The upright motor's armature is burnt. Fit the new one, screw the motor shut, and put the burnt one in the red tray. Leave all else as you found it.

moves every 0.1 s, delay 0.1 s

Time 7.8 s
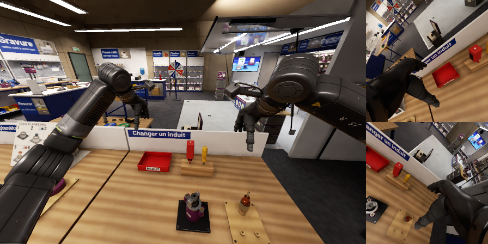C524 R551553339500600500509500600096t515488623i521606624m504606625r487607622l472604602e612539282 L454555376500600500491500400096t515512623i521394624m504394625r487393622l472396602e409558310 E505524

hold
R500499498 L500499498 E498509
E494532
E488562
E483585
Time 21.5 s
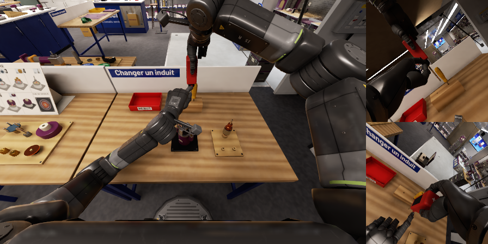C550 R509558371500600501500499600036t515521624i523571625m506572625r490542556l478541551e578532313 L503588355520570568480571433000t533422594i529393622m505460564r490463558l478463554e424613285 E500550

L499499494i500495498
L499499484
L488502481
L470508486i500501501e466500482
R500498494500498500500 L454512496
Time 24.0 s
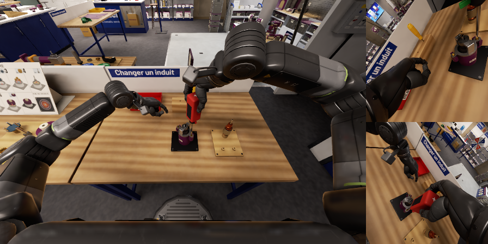C550 R510570330498600498449501586036t515521624i523571625m506572625r490542556l478541551e600543305 L467610351500600500436500423000t533422594i529390622m505460564r490463558l478463554e390582288 E500550

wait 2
Lt499502502i499500500
Lt498516517i496501501m500500501r500499501
Lt494542530i491503502m501499505r500499503l501500501
Lt489567528i490504502m501499506l501499503
Lt487564514i492504501m501497508r500498505
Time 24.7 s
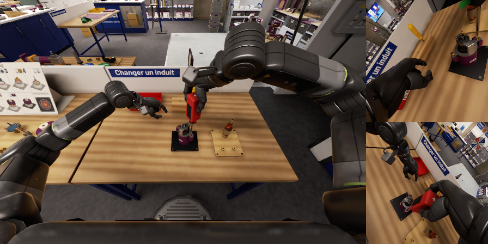C550 R510570330498600498449501586036t515521624i523571625m506572625r490542556l478541551e600543305 L467611351500600500436500423007t530448618i522391623m506460567r490462560l478463555e390582288 E500550

Lt488550500i495502500m500497506r500499504l500499504
Lt492528496l500499503
Lt496515497i499500500r500500502l501500501
Lr500499501l501499501
Lr500499501
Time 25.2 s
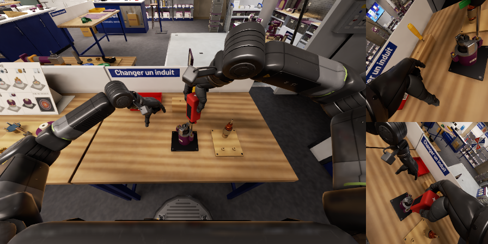C550 R510570330498600498449501586036t515521624i523571625m506572625r490542556l478541551e600543305 L467611351500600500436500423071t516511623i515394623m506456574r490461565l479461559e390582288 E500550

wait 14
Rt502534488m500484495r500501500
hold
hold
hold
hold
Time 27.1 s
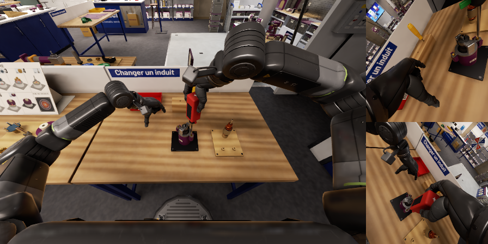C550 R510570330498600498449501586036t514521624i524571625m506572625r490543556l478541551e600543305 L467611351500600500436500423072t515512623i515394624m506456574r490460566l479461560e390582288 E500550

R501499499
R501500499
R501501499
R500502499
R500503499
R500503498
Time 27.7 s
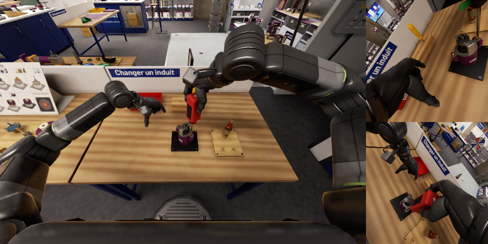C550 R510571330498600498449501586036t514521624i524571625m506572625r490543556l478541551e600544305 L467611351500600500436500423072t515512623i515394624m506456574r490460566l479461560e390582288 E500550

R501501498
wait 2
R500499499
hold
Rt504534488i498482495m499483494
R500502499
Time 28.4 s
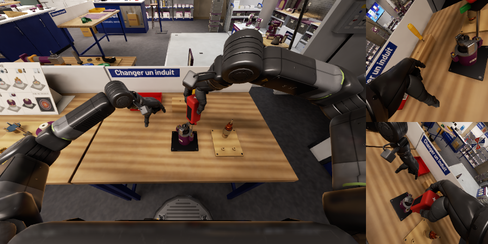C550 R510573330498600498449501586036t514521624i524571625m506572625r490543556l478541551e600544305 L467611351500600500436500423072t515512623i515394624m506456574r490460566l479461560e390582288 E500550

R501507499
R501508498
R501508498 L501499499
hold
hold
